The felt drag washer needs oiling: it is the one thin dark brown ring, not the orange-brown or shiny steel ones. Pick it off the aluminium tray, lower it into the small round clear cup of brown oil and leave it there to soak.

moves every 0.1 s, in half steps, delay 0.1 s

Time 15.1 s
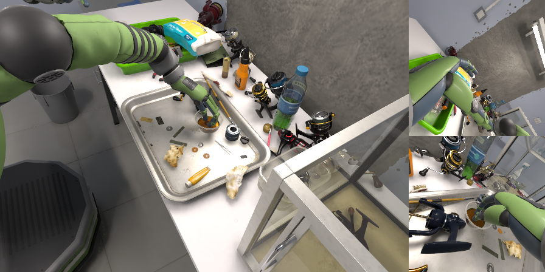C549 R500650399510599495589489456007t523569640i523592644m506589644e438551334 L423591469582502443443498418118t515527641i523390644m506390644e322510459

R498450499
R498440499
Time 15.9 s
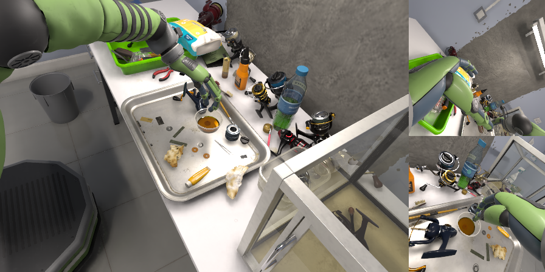C549 R500634399510599495589489456007t523569640i523592644m506589644e433543332 L423591469582502443443498418118t515527641i523390644m506390644e322510459

R497484500498500499500t495468508i500477500m500479500
R493468502497500495500t492444507i500482500m500485500
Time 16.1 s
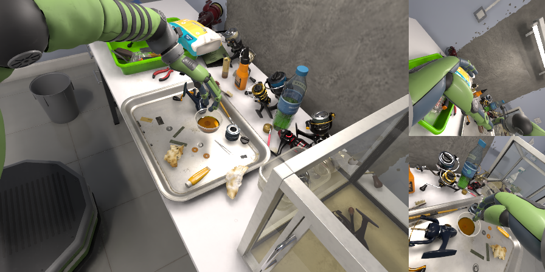C549 R500634399510599495589489456007t523568640i523591644m506588644e433543332 L423591469582502443443498418118t515527641i523390644m506390644e322510459

R482446509495500491500t493442503i500493499m500496499
R470434514493500486500t497459498i500510500m500511500
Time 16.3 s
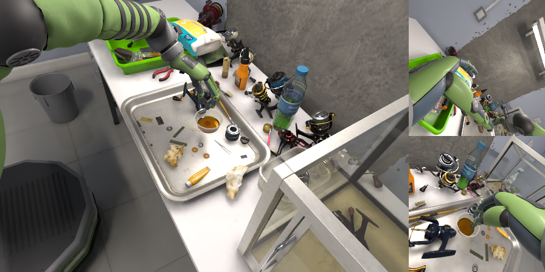C549 R499630399511599494589487456031t517528648i523574644m506574644e432541332 L423591469582502443443498418118t515527641i523390644m506390644e322510459

R457432521494500485500t499472496i500516500m500516500e474470512
R446438525493500484500t500480498i500517500m500516500
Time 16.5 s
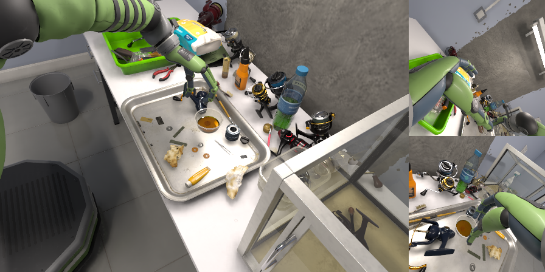C549 R497624401516598492588482457064t515503646i523582644m506582644e429538333 L423591469582502443443498418118t515527641i523390644m506390644e322510459

R439446530492500485500t500481498i500517500m500517500
R435452532493500486500t500483498i500517500m500517500
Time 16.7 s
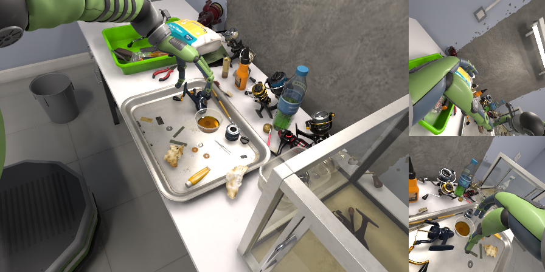C549 R491618404522597489587476457094t515488644i524596644m506596644e426535335 L423591469582502443443498418118t515527641i523390644m506390644e322510459

R440462528493500489500t500484497i500514500m500514500
R450472523495500491500
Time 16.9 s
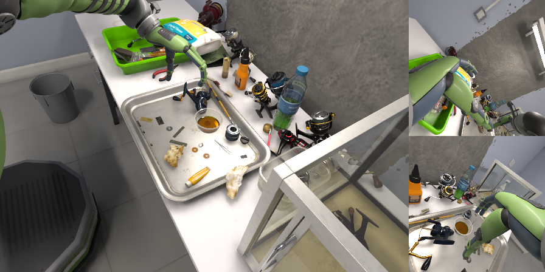C549 R487615406525596488586472458110t515480644i524605644m506605644e424533337 L423591469582502443443498418118t515527641i523390644m506390644e322510459

R462482518
R473486514
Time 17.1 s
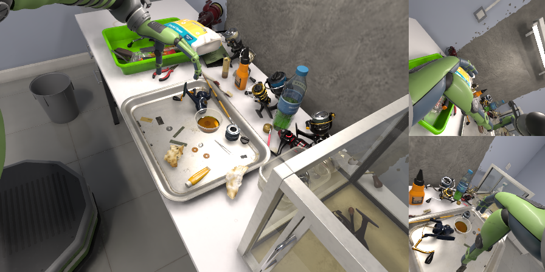C549 R482612408528595487585469458118t515473641i524610644m506610644e422532339 L423591469582502443443498418118t515527641i523390644m506390644e322510459

R484492507
hold
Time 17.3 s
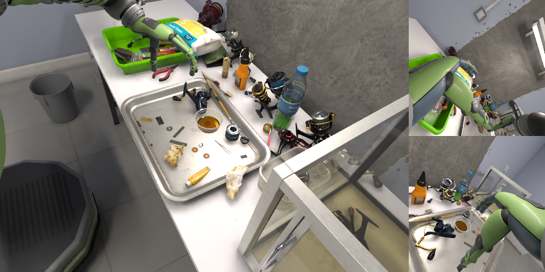C549 R480611409528595486585469458118t515472641i524610644m506610644e422531339 L423591469582502443443498418118t515527641i523390644m506390644e322510459

hold
hold
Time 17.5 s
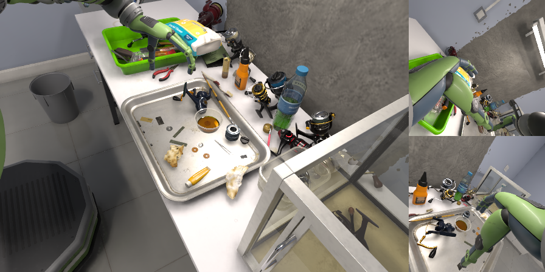C549 R480611409528595486585469458118t515472641i524610644m506610644e422531340 L423591469582502443443498418118t515527641i523390644m506390644e322510459

hold
hold
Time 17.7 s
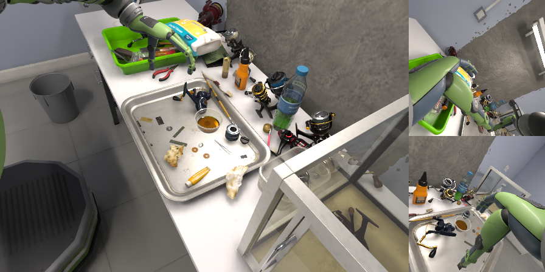C549 R480611409528595486585469458118t515472641i524610644m506610644e422531340 L423591469582502443443498418118t515527641i523390644m506390644e322510459

hold
hold
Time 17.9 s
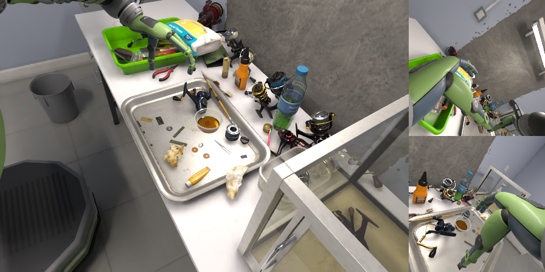C549 R480611409528595486585469458118t515472641i524610644m506610644e422531340 L423591469582502443443498418118t515527641i523390644m506390644e322510459

hold
hold
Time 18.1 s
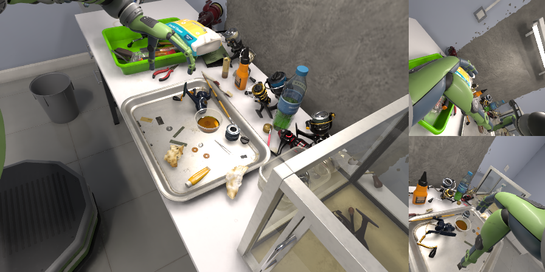C549 R480611409528595486585469458118t515472641i524610644m506610644e422531340 L423591469582502443443498418118t515527641i523390644m506390644e322510459

hold
hold
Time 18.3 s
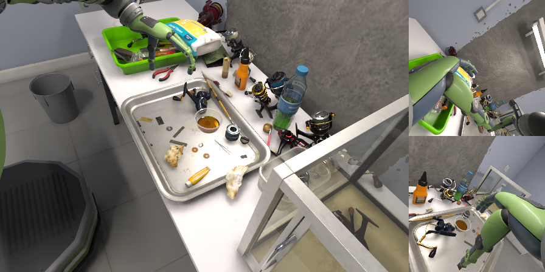C549 R480611409528595486585469458118t515472641i524610644m506610644e422531340 L423591469582502443443498418118t515527641i523390644m506390644e322510459

hold
hold
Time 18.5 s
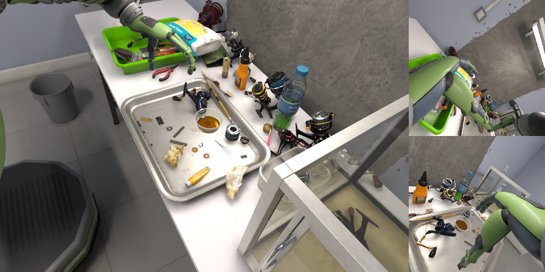C549 R480611409528595486585469458118t515472641i524610644m506610644e422531340 L423591469582502443443498418118t515527641i523390644m506390644e322510459

hold
hold
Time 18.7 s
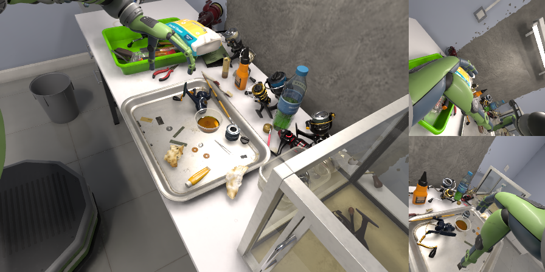C549 R480611409528595486585469458118t515472641i524610644m506610644e422531340 L423591469582502443443498418118t515527641i523390644m506390644e322510459

hold
hold
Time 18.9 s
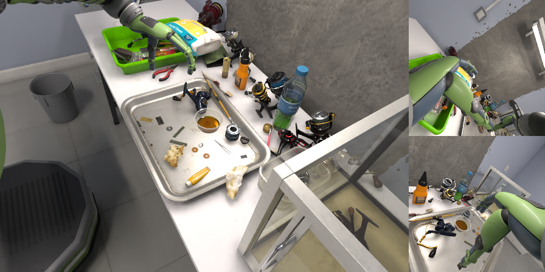C549 R480611409528595486585469458118t515472641i524610644m506610644e422531340 L423591469582502443443498418118t515527641i523390644m506390644e322510459

hold
hold
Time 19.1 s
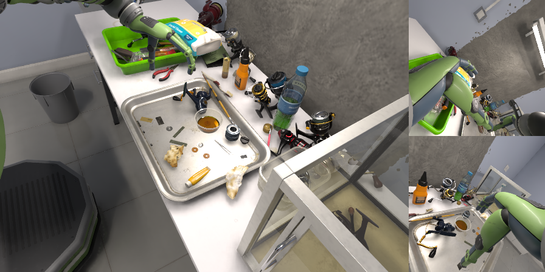C549 R480611409528595486585469458118t515472641i524610644m506610644e422531340 L423591469582502443443498418118t515527641i523390644m506390644e322510459

hold
hold
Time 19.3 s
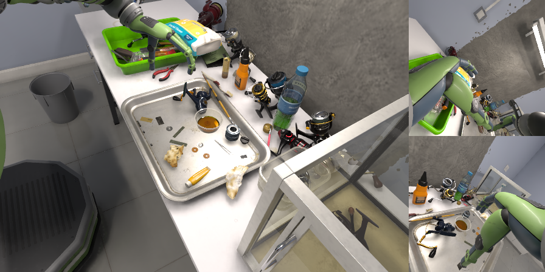C549 R480611409528595486585469458118t515472641i524610644m506610644e422531340 L423591469582502443443498418118t515527641i523390644m506390644e322510459

hold
hold
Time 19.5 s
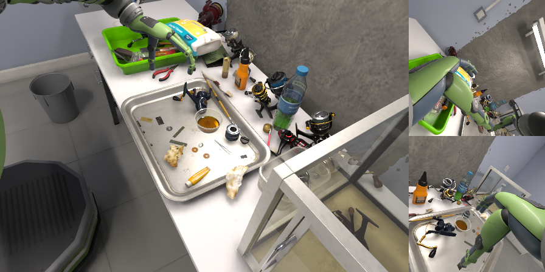C549 R480611409528595486585469458118t515472641i524610644m506610644e422531340 L423591469582502443443498418118t515527641i523390644m506390644e322510459

hold
hold
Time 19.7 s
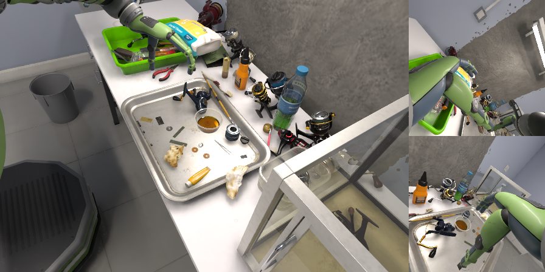C549 R480611409528595486585469458118t515472641i524610644m506610644e422531340 L423591469582502443443498418118t515527641i523390644m506390644e322510459

hold
hold
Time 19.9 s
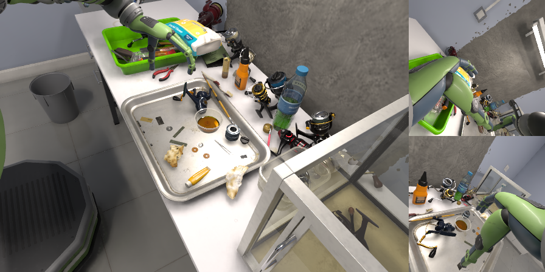C549 R480611409528595486585469458118t515472641i524610644m506610644e422531340 L423591469582502443443498418118t515527641i523390644m506390644e322510459

done
